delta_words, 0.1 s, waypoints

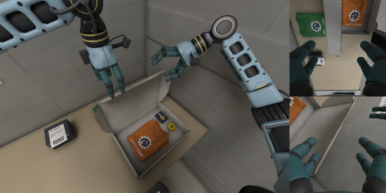R 68 268 382, -79 62 -4, -62 -78 7, 78, tips 19 -47 131, 19 47 131, -19 47 131, -19 -47 131. L -116 255 283, 0 100 1, 59 0 -81, 84, tips 18 50 131, 19 -50 131, -19 -50 131, -19 50 131. Base. Head -3 49. Camera 678, 0 75 66, 100 0 0

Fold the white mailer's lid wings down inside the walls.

R right 10 up 5 away 13 tipaway 6 ccw 4 tipright 11 open 5t500498500i500503500m500503500r500497500 L left 21 down 2 away 4 cw 14 open 2t500502500i500498500m500498500r500502500 B500500500 E497500
